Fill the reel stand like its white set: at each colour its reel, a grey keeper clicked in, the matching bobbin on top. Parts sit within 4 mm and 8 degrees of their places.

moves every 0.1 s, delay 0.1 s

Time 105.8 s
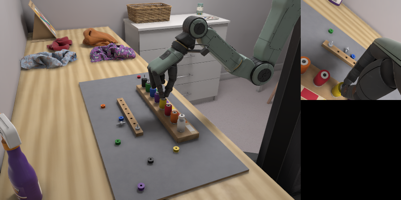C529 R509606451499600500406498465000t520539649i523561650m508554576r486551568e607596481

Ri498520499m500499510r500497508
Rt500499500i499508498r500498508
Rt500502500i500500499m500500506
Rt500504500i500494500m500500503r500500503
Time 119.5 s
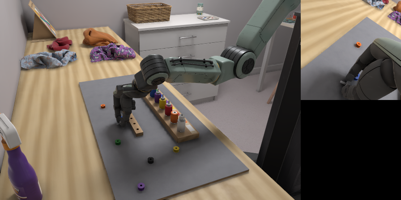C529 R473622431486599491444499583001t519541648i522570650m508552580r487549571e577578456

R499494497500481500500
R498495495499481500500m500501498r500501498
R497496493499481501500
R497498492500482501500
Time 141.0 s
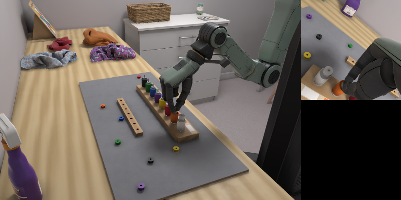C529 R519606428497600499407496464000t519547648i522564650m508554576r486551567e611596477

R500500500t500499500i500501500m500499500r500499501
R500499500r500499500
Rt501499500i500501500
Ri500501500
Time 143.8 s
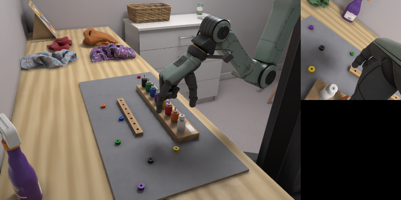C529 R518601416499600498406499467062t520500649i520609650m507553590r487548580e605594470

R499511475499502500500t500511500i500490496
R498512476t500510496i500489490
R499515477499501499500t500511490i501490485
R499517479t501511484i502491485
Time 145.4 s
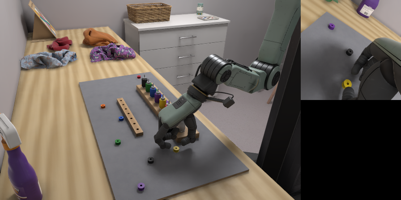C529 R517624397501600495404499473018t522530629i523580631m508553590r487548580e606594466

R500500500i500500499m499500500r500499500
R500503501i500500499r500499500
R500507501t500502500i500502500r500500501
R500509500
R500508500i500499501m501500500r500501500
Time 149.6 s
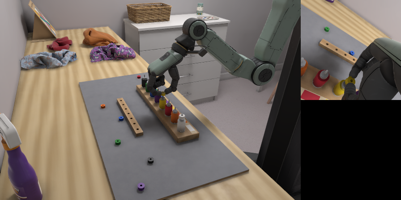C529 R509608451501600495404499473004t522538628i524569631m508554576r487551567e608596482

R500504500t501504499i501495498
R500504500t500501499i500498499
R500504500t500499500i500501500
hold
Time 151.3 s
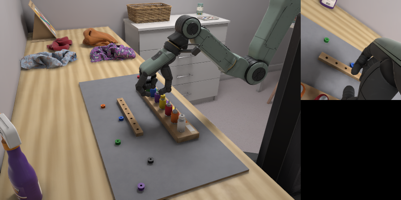C529 R500605441501600495404500473015t523532628i523581630m508552588r487549579e598593477

R467520460
R467521460
R467521460
R468521461
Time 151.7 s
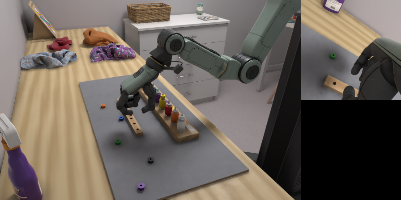C529 R486613423502600496404501472015t522532628i523581630m508552589r487549580e586587469

R471521464
R479518473
R487513484
R494506493
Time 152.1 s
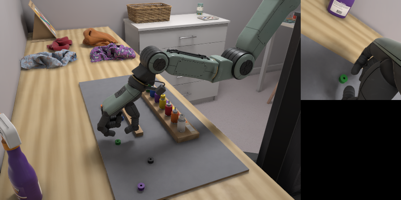C529 R473623407502600496404501472015t522532628i523581630m508552589r487549580e575579460

hold
hold
R500501500
hold
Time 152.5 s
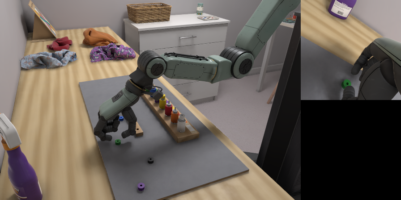C529 R472623406501600495404500473015t522532628i523581630m508552589r487549580e575579459

R500501500
R500504501
R500507501
R500509500
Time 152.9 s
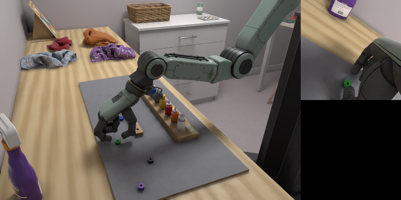C529 R472625406501600495404499473015t522532628i523581630m508552589r487549580e575579460

R500509500t500501500i500498500
R500506500t500505500i500495500
R500503500t500508500i501492500
Rt500511500i501490500
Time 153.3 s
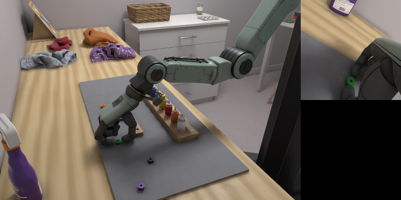C529 R471628406501600495404499473013t522533628i523579631m508552589r487549580e576579460

Rt500499500i500499499
Rt501500499i501498498m500500497r500500497
Rt501502497i501497497m500500496r500500496
Ri501496498
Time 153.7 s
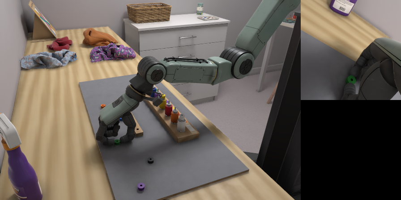C529 R472628406501600495404499473006t522538628i524573630m508552588r487549578e576579460

Rt500504499i500496499m500500496r500500497
R500499501t500504499i500495499m500500496r500500497
R501492502r500500497
R502484506t500505499m500500496r500501497
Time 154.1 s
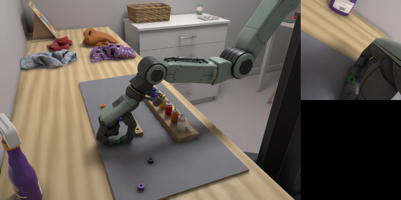C529 R472628406501600495404499473004t523539628i524572630m508552583r487549574e576579460

R506477520i501495498m500500496r500501497
R510475536r500501497
R513478546t501505498m500500497r500501497
R515483551
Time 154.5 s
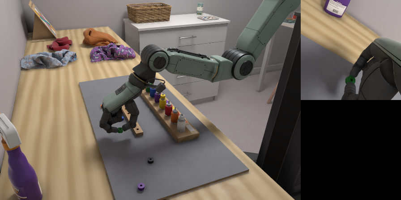C529 R474619415500600495404499473004t522539628i524572630m508552579r487550571e579582464

R516487552m500501498r500501498
R515487552
R515487553
R515487553
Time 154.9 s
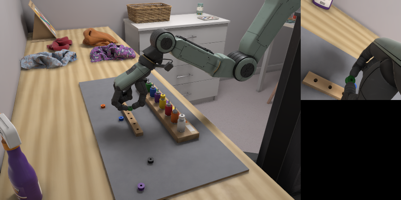C529 R482611440500600495404498473004t523539628i524572630m508553576r487551568e587589476

R515487553
R515487553
R516487553
R515488552
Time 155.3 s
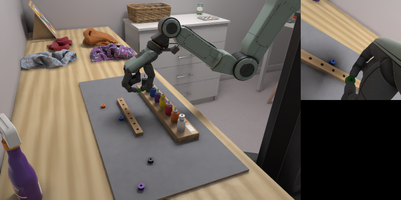C529 R489606463500600494404498473004t523539628i524572630m508553576r487551568e592591485

R515492552
R514497549
R510505535
R505510518
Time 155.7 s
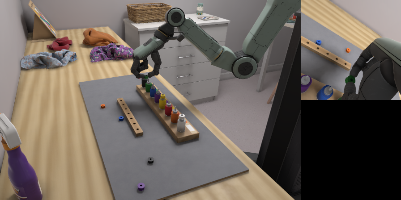C529 R495603482500600494404499472004t523539628i524572630m508553576r487551568e595592490

R502509506
R500503502
hold
hold
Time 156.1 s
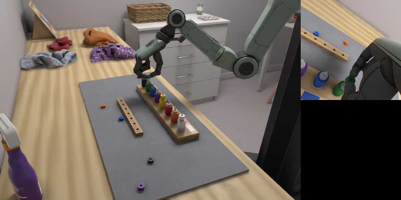C529 R496606487501600495404499473004t523539628i524572630m508553576r487551568e597593491

R500500500
R501502500
R501503501
R501504501
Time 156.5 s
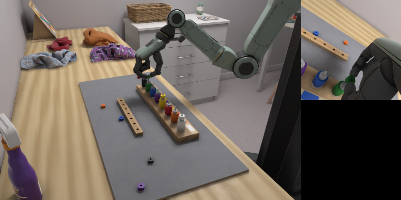C529 R496606487501600495404499473004t523539628i524572630m508553576r487551568e597593491

R500504501
R500505500
R500505500
R500505500
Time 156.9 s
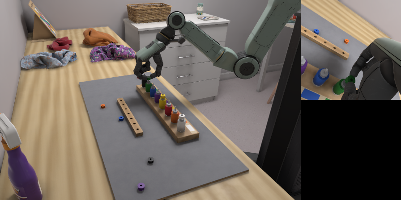C529 R496608487501600495404499473004t523539628i524572630m508553576r487551568e598593491

R500504500t500504499r500501500
R500504500t500501500i500498500r500501500
R500504500t500499500i500501500r500499500
R501503500r500499500
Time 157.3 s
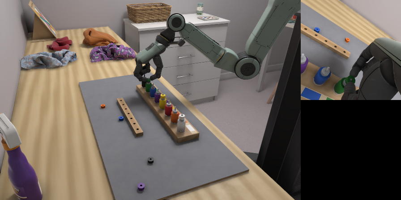C529 R496610487501600495404499473005t523539629i524572630m508553576r487552568e599594491

Rt500499499i500501499
R500500500t500499500i500501500
Rt500496501i499503500
Rt500496501i499504500
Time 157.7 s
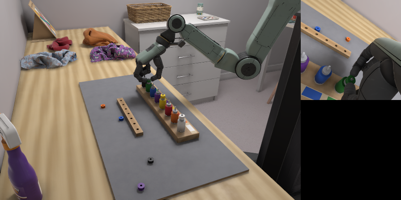C529 R496611487501600495404499473007t523538628i524574630m508553576r487551568e599594491

Rt500498500m500500502r500500502
R500497500t500499500i500502500m500499507r500499506
R500490500t500498500i500503500m500498509r500497508
R499483504m500499509r500498508
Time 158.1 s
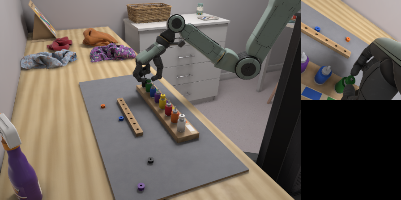C529 R496610487501600495404499473012t523535629i523577630m508553578r487550570e599594491

R496477516m500500506r500499506
R492478528m500501504
R489495539r500500502
R488513545
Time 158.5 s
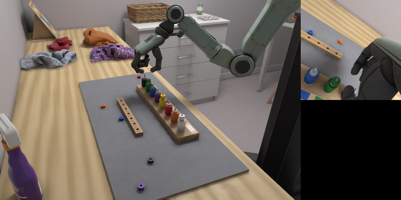C529 R495602494500600495404499473014t522533629i523580630m508552588r487548579e593591494

R488522546m500500501
R488525545
R488525545
R488525545
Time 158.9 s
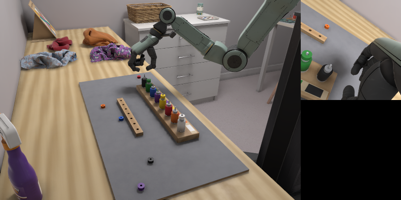C529 R489610514501600494404500472014t523533629i523580630m508552589r487548579e589589502

R488525544
R490523538
R493518526
R496512514
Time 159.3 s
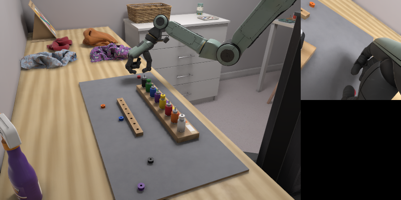C529 R484621534501600494404500472014t523533629i523580630m508552589r487548579e585585511

R498505506
R500502501
hold
hold
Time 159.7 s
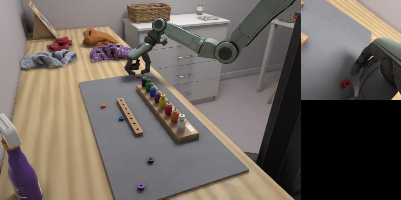C529 R484624536501600495404499473014t523533629i523580630m508552589r487548579e584584512

R500503499
R500507499
R500509500
R500508500t500502500i500499500
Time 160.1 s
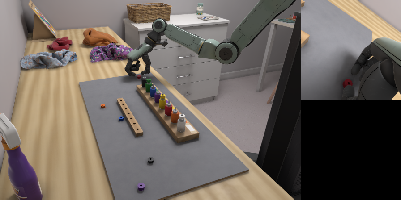C529 R484625536501600495404499473014t523533629i523580630m508552589r487548579e585585511

R500505500t500505500i500495501
R500503500t500509500i501492501
Rt500510500i501490500
Rt500500499i500499499m500500499
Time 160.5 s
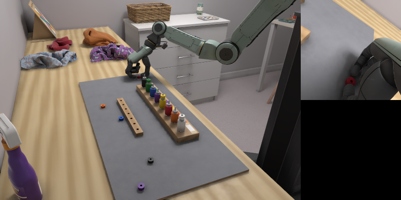C529 R484628536501600495404499473008t523537629i524576631m508552589r487548579e585585511

Rt500500498i500498497m500500497r500501497
Rt501502497i501497497m500500496r500500496
Rm500500496
Rt500505499i500496499m500500496r500500497
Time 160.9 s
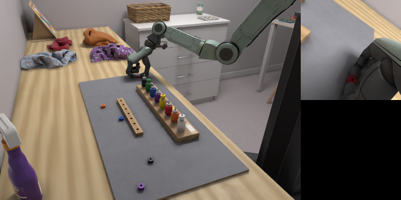C529 R484628536501600495404499473004t522539628i524573629m508552587r487549577e585585511

R501499499i500496499m500500496r500500497
R503493497m500500496r500500497
R508487494i501495499m500500496r500501497
R520484483t501505498i501495498m500500496r500501497
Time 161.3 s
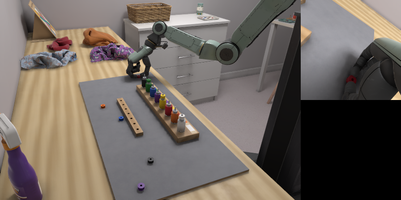C529 R484627536501600495404499473003t522541628i524573630m508552582r487548573e586585511

R532485472m500500496r500501497
R538486465
R539487462i501495498m500501498r500501498
R538489460
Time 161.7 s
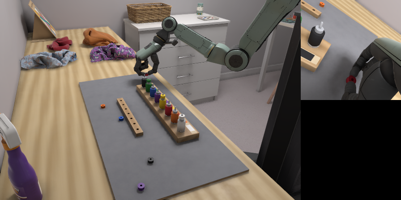C529 R496620525500600495404499473003t522541628i524572630m508553577r487550570e596591504

R535489459
R532489456m500501499r500502499
R529488453
R523488450
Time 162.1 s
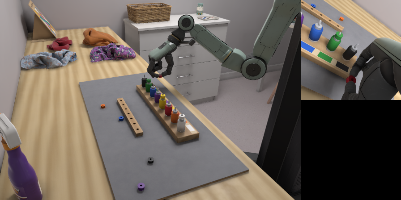C529 R511615507500600496404499473003t523541628i524572630m508554576r487551568e611596494

R518488449
R512488447
R507488446
R501488446
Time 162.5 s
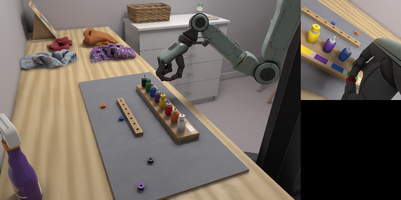C529 R520609485500600496404499473003t523541628i524572630m508554575r487552568e619598488

R497488446
R494488446
R491490447
R489494448
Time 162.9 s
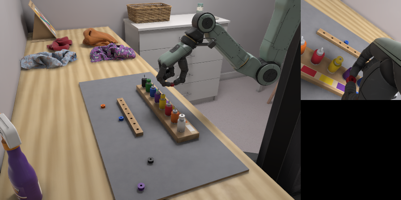C529 R519604461501600496404500473003t523541628i524572630m508554575r487552568e615597485

R489500452
R492506467
R496510482
R499508494
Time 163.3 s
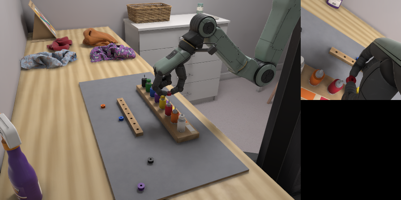C529 R514603441501600496404500473003t523541628i524572630m508554575r487552568e608596479

hold
R500501501
hold
hold
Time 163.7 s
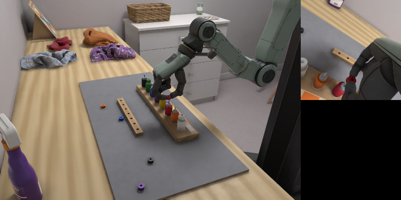C529 R514606440501600495404499473003t523541628i524572630m508554575r487552568e609596479

R502500501
R503501502
R502502501
R501504500
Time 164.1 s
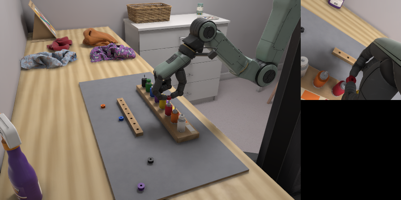C529 R515606440501600495404499473003t523541628i524572630m508554575r487552568e610596479

R500505500
R500504500
R500504500
R500505500
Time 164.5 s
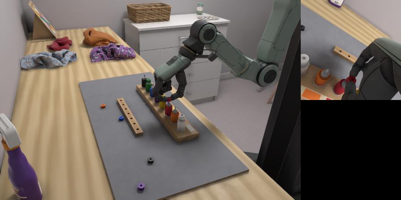C529 R515608440501600495404499473003t523541628i524572630m508554575r487552568e611597480

R500505500
R500504500t501504499
R500504500t500501500i500498500
R500504500t500499500i500501500
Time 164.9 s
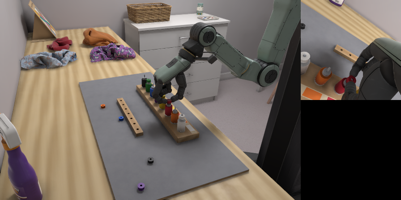C529 R515610440501600495404499473004t523541628i524572630m508554575r487552568e612597480

hold
R500501500t500499499i500501499
Rt500499500i500501500
Rt500497501i500503500
Rt500493502i499506500m500499504r500498503
